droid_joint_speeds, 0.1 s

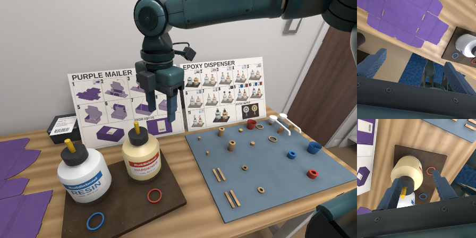R joints 131 24 -120 94 127 -79 116, 454 -98 255, 1 1 -100, -86 -51 -1, 60. L joints -19 131 35 70 125 -111 15, 412 442 423, 0 0 -100, 16 -99 0, 110. Torso joints 344. Base. Head -19 36. Camera 112 -28 487, 76 -26 -59, -32 -95 0

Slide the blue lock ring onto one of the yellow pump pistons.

[0.05, 0.67, -0.17, 0.50, -0.32, 0.01, -0.50, 0.50, 0.01, -0.01, 0.00, 0.03, 0.00, 0.01, 0.01, 0.00, 0.005, 0.000, 0.000, 0.00, 0.00, 0.00]
